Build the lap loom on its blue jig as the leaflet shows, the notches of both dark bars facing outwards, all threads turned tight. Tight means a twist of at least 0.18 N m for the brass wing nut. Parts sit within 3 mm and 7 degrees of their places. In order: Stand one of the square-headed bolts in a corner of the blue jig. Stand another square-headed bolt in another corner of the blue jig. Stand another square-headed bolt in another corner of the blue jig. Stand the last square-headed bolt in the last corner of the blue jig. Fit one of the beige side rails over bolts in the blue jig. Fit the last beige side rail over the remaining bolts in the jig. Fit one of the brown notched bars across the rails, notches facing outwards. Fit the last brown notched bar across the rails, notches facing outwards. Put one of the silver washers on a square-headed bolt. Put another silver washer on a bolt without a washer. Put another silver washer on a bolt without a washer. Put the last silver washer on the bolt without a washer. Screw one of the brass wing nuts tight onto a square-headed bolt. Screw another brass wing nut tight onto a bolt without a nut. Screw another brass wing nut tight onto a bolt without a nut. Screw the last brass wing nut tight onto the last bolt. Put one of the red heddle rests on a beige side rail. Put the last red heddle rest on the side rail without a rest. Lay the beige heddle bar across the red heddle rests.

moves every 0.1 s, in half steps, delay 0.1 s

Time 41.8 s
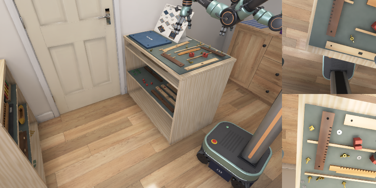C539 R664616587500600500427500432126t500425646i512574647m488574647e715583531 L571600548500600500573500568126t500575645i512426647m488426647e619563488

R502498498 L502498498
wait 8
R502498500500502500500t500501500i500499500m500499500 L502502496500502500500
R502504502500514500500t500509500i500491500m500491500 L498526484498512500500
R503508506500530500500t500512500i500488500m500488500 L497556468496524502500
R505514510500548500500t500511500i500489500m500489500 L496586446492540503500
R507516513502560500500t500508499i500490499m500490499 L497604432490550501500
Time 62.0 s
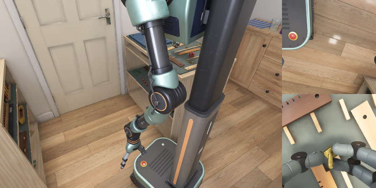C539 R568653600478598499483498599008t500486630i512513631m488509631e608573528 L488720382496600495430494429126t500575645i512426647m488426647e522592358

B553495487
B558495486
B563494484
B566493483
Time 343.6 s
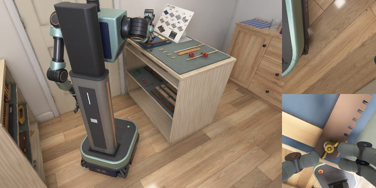C539 R515655634500600500590500457023t500479629i512519630m488519631e503617558 L370780522494600501404494528126t500575645i512426647m488426647e366652483

R502498498500378500500
R502498500500378500500
R500498498500380500500
R498498498500380500500
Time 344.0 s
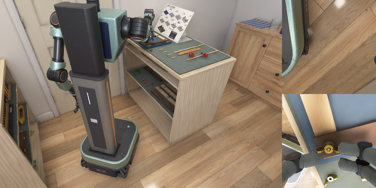C539 R515655634500600500592500539023t500479629i512519631m488519631e503616558 L370780522494600501404494528126t500575645i512426647m488426647e366652483

R498498498500378500500
R500498498500378502500
R500500498500384502500
R500510498500402500500
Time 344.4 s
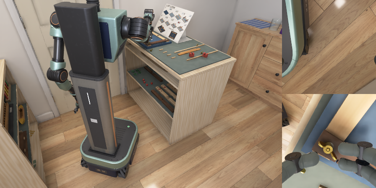C539 R515655634500600500532500595023t500479629i512519631m488519631e503616558 L370780522494600501404494528126t500575645i512426647m488426647e366652483

R500520498500426500500
R500524498500454500500
R500520498500480500500
R500512498
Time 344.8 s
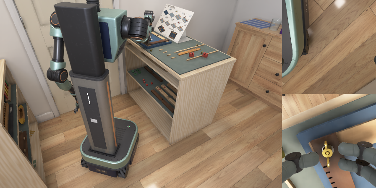C539 R515659634500600499477501597023t500479629i512519631m488519631e503617557 L370780522494600501404494528126t500575645i512426647m488426647e366652483

R500506498
R500502498502500500500
hold
hold
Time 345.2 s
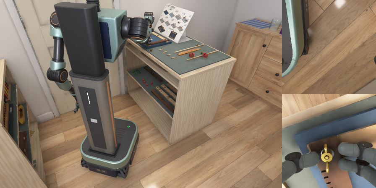C539 R514661634500600500475500597023t500479629i512519631m488519631e503618557 L370780522494600501404494528126t500575645i512426647m488426647e366652483

hold
Rt500505500i500495500m500495500
R500498498500502500500
R500498498500506500500i500495500m500495500
R500498498500510500500t500498501i500495500m500495500
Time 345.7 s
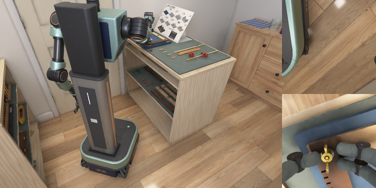C539 R514661634500600500475500597017t500482629i512516631m488516631e503618557 L370780522494600501404494528126t500575645i512426647m488426647e366652483

R500498498500518500500t500498500i500495500m500495500
R502498498500532500500i500495500m500495500
R502498498500558500500i500495500m500495500
R502498498500584500500i500495500m500495500
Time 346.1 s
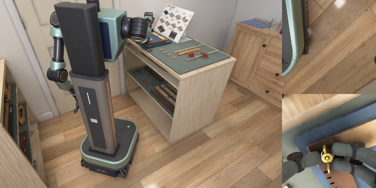C539 R514661634500600500488500599013t500481629i512511631m488511631e503618557 L370780522494600501404494528126t500575645i512426647m488426647e366652483

R502498498500596500500i500495500m500497500
R502498498500602500500t500504499i500499499m500497498
R502498496500602500500t500510496i500496496m500493495
R502498496500600500500t500516491i500491493m500487491
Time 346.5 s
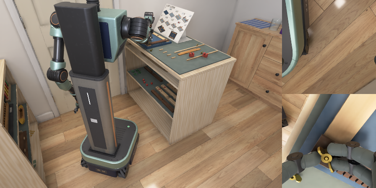C539 R515661634500600500549500587009t500482629i512506631m488510632e503618557 L370780522494600501404494528126t500575645i512426647m488426647e366652483

R502498496500600500500t500515490i500490493m500485490
R502498498500600500500t500511493i500494496m500487492
R502498496500600500500t500512494i500493497m500486493
R502498496500598500500
